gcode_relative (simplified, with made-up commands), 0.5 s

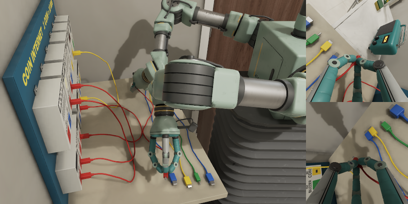R 546 -248 916, 41 -62 -67, -36 56 -75, 4, tips 0 -5 144, 12 4 145, -12 4 145. L 423 236 936, -3 71 -70, -2 70 71, 4, tips 0 6 144, 13 -3 146, -10 -4 146. Base. Camera 450 703 1504, 1 -81 -58, -100 -2 0

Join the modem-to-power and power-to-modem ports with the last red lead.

T1 G91 G1 X-26.3 Y100.8 Z18.2 A-1.3 B-1.1 C20.0 S0.0
T1 M100 (thumb) 0.0 -0.8 0.9
T1 M100 (index) -1.0 0.1 -0.1
T1 M100 (middle) 0.5 0.6 -0.9
T2 G91 G1 X-1.4 Y-0.2 Z53.0 A-0.7 B-0.1 C-17.3 S0.0
T2 M100 (index) -1.1 -0.7 -0.8
